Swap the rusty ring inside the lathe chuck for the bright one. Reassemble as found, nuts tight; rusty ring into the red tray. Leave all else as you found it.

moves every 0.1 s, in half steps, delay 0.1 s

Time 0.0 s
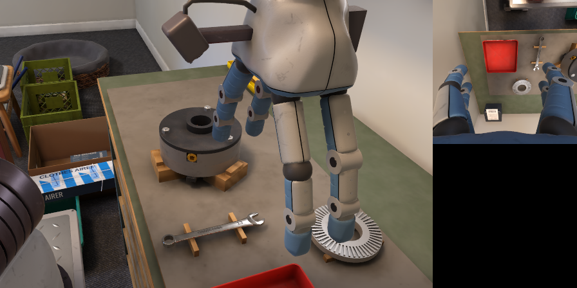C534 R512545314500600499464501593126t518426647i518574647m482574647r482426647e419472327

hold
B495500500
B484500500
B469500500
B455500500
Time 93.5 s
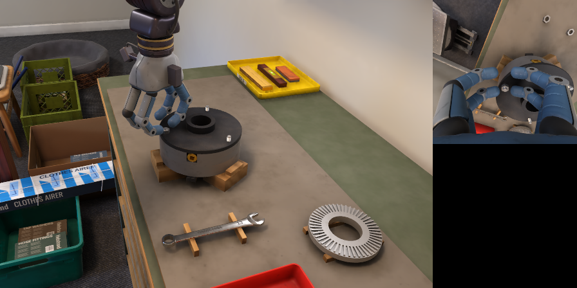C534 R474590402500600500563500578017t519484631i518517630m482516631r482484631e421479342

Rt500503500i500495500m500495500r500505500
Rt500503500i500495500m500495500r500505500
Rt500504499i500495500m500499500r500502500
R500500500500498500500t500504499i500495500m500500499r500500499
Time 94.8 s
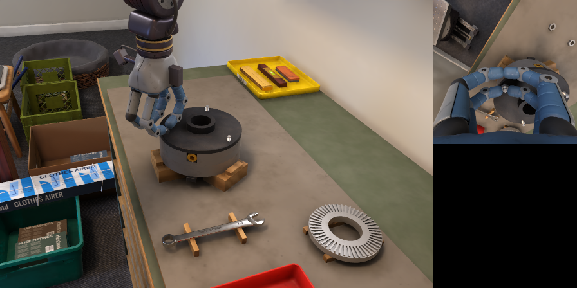C534 R474590401500600500542500591000t519492630i518505630m482512631r482488631e420479341

R500500484500390500500m500495498
R505500485502390500500
R506500484502390500500
R509500486500388500500
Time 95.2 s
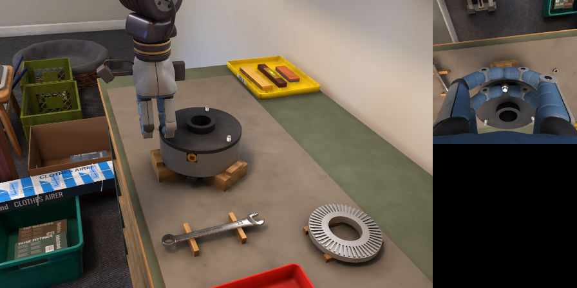C534 R474590397500600501461499592000t519493630i518505630m482512631r482488631e419478339

R512500489500388500500
R515500492500390500500
R515500494500398498500t500501499i500498498
R510500498500434498500t500499499i500501499m500497498r500503498
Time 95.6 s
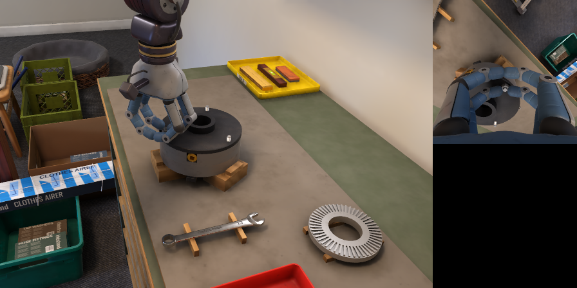C534 R476590395500600500406500534000t519493630i518505630m482512631r482488631e420478338

R502500500500484500500t500495500i500507500m500501499r500499499
R495500503500544500500t500492501i500510501m500503500r500497500
R487500505500588500500i500509501m500504500r500496500
R485500508500608500500t500497500r500497500
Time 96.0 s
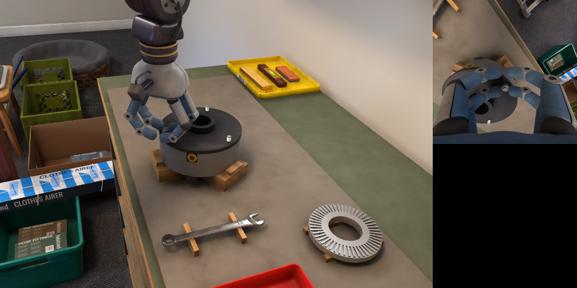C534 R476590395500600500408500538009t519487630i518512630m482513631r482487631e420478338

R486500512500610500500i500502500
R489500515500610500500
R494500516500612500500
R498500517500612500500
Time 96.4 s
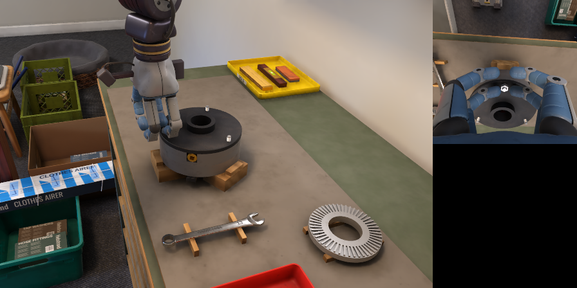C534 R474590398500600500466500594014t519485630i518515631m482516631r482485631e419478339

R500500516500610502500t500502501i500498500m500498500r500502500
R504500516500610502500t500505501i500495500m500495500r500505500
R508500515500604500500i500495500m500495500
R504500509500564500500t500504500i500495500m500495500r500505500
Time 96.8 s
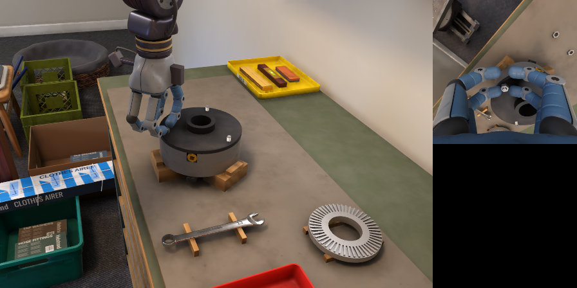C534 R474590401500600500547500589009t519488631i518513631m482513631r482487631e420478341

R500500502500522500500t500504500i500495500m500495500r500500499
Rt500504500i500495500m500499500
R500502500500498500500t500504500i500495500
Rt499499499i500499499m500497498r500502499
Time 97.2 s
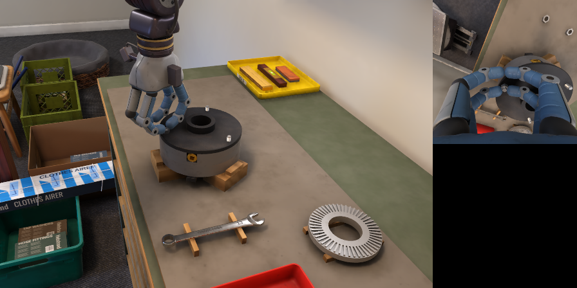C534 R475590402500600500562500578000t519493631i518507631m482511632r482487631e421479341

R500500498500490500500t499501498i500496497m500494497r500505498
R496500493500454500500t500500498i500498498m500495498
R495500487500414500500t500504497i500494496m500491495r500508496
R496500484500396500500r500509496
